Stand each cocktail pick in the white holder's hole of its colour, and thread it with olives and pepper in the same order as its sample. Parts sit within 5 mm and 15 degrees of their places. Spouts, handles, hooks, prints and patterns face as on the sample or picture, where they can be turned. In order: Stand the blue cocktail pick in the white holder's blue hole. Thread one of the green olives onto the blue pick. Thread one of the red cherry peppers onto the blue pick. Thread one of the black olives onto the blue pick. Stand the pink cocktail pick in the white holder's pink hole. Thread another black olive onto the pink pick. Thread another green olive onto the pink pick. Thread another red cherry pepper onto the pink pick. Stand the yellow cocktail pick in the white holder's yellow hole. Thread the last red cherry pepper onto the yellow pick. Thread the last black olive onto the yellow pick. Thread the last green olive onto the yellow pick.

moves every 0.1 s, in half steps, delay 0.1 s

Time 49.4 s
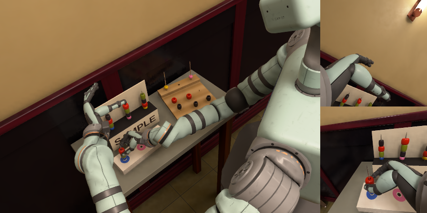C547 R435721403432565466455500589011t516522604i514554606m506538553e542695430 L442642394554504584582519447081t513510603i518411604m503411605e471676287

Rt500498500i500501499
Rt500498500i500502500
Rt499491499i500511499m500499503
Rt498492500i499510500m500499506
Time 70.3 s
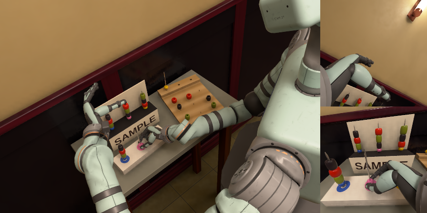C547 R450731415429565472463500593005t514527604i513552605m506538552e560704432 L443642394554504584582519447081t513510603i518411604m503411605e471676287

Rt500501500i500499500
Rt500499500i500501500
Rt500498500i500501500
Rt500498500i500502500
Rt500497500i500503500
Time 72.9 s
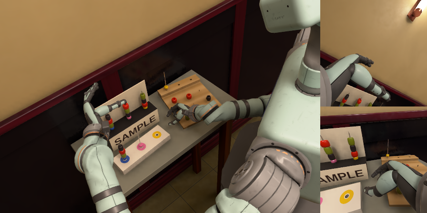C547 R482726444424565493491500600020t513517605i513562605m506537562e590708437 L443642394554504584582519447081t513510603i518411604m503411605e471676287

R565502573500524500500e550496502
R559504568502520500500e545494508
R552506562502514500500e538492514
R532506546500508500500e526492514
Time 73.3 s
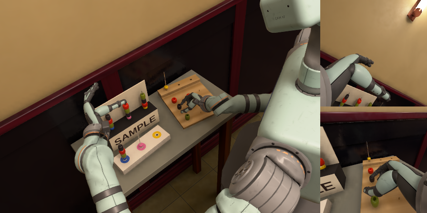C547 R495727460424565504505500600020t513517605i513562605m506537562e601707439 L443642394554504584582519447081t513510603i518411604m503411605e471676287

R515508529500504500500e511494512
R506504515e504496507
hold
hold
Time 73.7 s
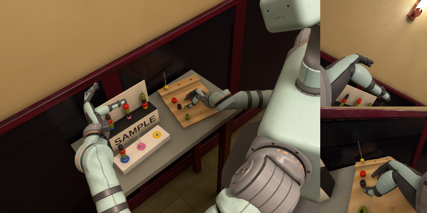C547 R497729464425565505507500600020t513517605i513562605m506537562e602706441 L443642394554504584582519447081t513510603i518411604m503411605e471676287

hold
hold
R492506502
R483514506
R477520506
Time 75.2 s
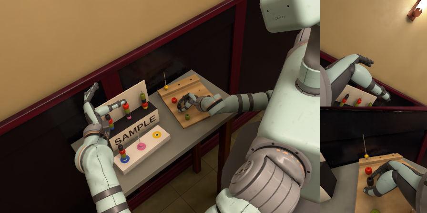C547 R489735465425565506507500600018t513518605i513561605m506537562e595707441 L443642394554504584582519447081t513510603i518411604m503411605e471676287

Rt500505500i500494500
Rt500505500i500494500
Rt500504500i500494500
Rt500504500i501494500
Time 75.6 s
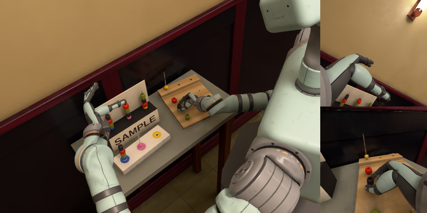C547 R489735465425565506507500600009t513524605i513554606m506537562e595707441 L443642394554504584582519447081t513510603i518411604m503411605e471676287

Rt500503499i500496499
Rt501509497i502491497m500500499
Rt501514495i502486494m500500497
R502494500t501515495
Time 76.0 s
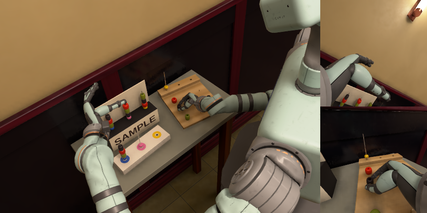C547 R489735465425565506507500600006t513525604i513552605m506537561e595707441 L443642394554504584582519447081t513510603i518411604m503411605e471676287

R502482500t501515495i502486495m500500497e499498506
R499466496m500500497e498498507
R490446484500496500500t502514496e487502499
R476432469500492500500m500500497e476504493
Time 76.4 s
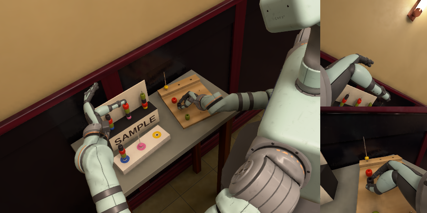C547 R489730465425566505507500600005t512527604i513551605m506537558e594707441 L443642394554504584582519447081t513510603i518411604m503411605e471676287

R462430452500488500500e459504493
R452436435500482500500e449504492
R444444429500478502500m500500498e444502491
R441450426500476502500e440498492
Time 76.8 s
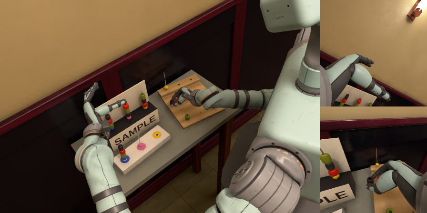C547 R479716453425566497496500600005t512527604i513551605m506537555e583707439 L443642394554504584582519447081t513510603i518411604m503411605e471676287

R443452425500474500500e439494494
R443456423500474500500m500501498e436492499
R440460422500474500500e429482513
R438464422498476500500e426472524
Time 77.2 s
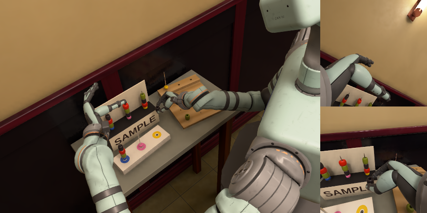C547 R466707435427566483477500597005t513527604i513551605m506538553e568705439 L443642394554504584582519447081t513510603i518411604m503411605e471676287

R441472426498480500500e426470516
R446482431500484500500e436476497
R461490448500490500500e453486484
R477494464e472492484
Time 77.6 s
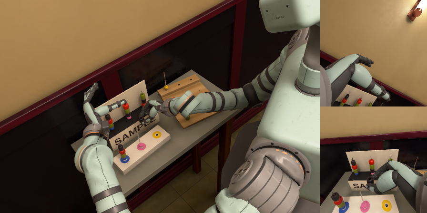C547 R453702419430566473464500593006t513527604i513551605m506538552e554700438 L442642394554504584582519447081t513510603i518411604m503411605e471676287

R492496483
R500496498
hold
hold
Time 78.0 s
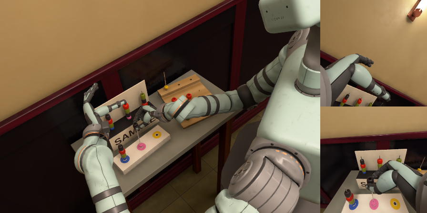C547 R450702415430566472463500593006t513527604i513551605m506538552e552700437 L443642394554504584582519447081t513510603i518411604m503411605e471676287

hold
hold
R502506500
R502514501
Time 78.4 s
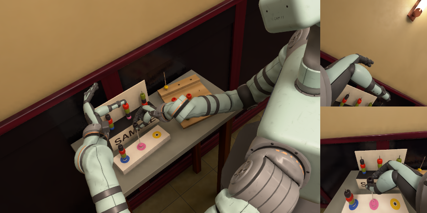C547 R450703415430566472463500593006t513527604i513551605m506538552e552700437 L442642394554504584582519447081t513510603i518411604m503411605e471676287

R504518501
R504520501
R502526501
R502532501
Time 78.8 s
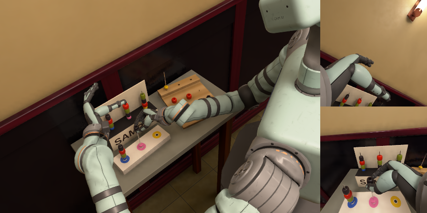C547 R450708415430566472463500593005t513527604i513551605m506538552e554700438 L443642394554504584582519447081t513510603i518411604m503411605e471676287

R502538501
R502544501e507500511
R502548501
R502546501
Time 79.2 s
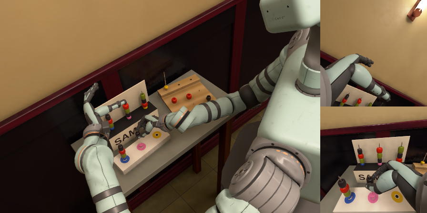C547 R450717415430565472463500593005t514527604i513551605m506538552e555701439 L443642394554504584582519447081t513510603i518411604m503411605e471676287

R502546501
R502542501
R504532499
R502522500
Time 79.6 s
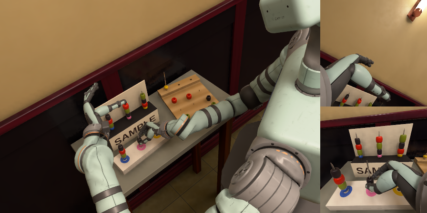C547 R450726415430566472463500593005t514527604i513551605m506538552e557702438 L443642394554504584582519447081t513510603i518411604m503411605e471676287

R502510501
hold
hold
hold
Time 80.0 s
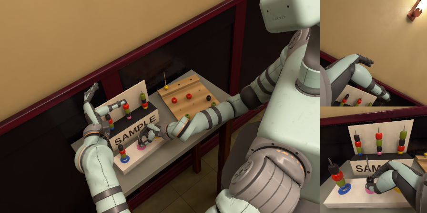C547 R450727415430566472463500593005t514527604i513551605m506538552e557702438 L443642394554504584582519447081t513510603i518411604m503411605e471676287

R500498500t500507498i501493498
R500496500t499500500i500499500
Rt500499500i500501500
Rt500499500i500502500
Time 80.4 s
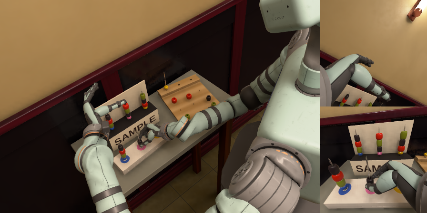C547 R450727415430566472463500593008t514525604i513553606m506538552e557702438 L443642394554504584582519447081t513510603i518411604m503411605e471676287

Rt500498500i500502500
Rt500498500i500502500
Rt500491500i500508500m500499504
Rt499493500m500499505
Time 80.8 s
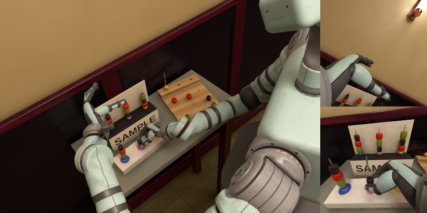C547 R450727415430566472463500593012t514522604i513556605m506538553e557702438 L443642394554504584582519447081t513510603i518411604m503411605e471676287

R512494505e505498511
R527494510m499500505
R548492519500502500500m499500505
R571488530500506500500
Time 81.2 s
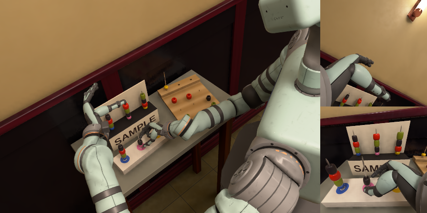C547 R455727418430566472463500593020t513517604i513562605m505537560e562703440 L442642394554504584582519447081t513510603i518411604m503411605e471676287

R588486541500512500500e578516518
R596486547500518500500m500500501e585514513
R596490549500522500500e587512504
R595496551500522500500e586508500
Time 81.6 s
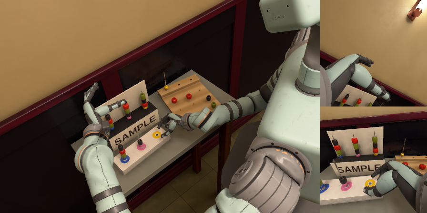C547 R475724428427566481475500597020t513517604i513562605m505537562e581706443 L443642394554504584582519447081t513510603i518411604m503411605e471676287

R591500554500522500500m500500501e586502500
R590502557502524500500e590500489
R588506559502522500500e590496481
R584512558500518500500e583488495
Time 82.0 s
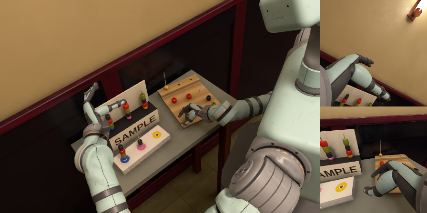C547 R495725440425566493491500600020t513517604i513562605m505537562e601706441 L443642394554504584582519447081t513510603i518411604m503411605e471676287

R565514548500512500500e564484501
R537514534e541492490
R517512521e521498487
R506506507502502500500e506500492
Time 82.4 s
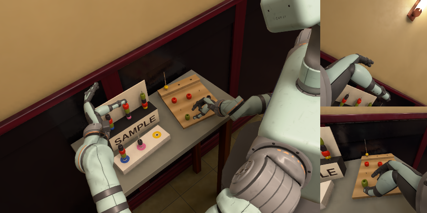C547 R504728449425566497496500600020t513517604i513562605m505537562e611704440 L443642394554504584582519447081t513510603i518411604m503411605e471676287

Re499500496
hold
R502496500
R498500500
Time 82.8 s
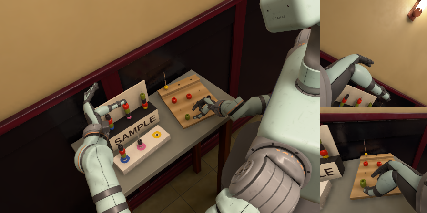C547 R504729449425566498497500600020t513517604i513562605m505537562e611704440 L443642394554504584582519447081t513510603i518411604m503411605e471676287

R488508503
R480516503
R474522502
R476520502
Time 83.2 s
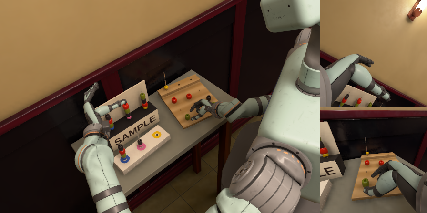C547 R500733449425566498497500600020t513517604i513562605m505537562e606705440 L443642394554504584582519447081t513510603i518411604m503411605e471676287

R484514500
R492506500
R498500500
R502498500
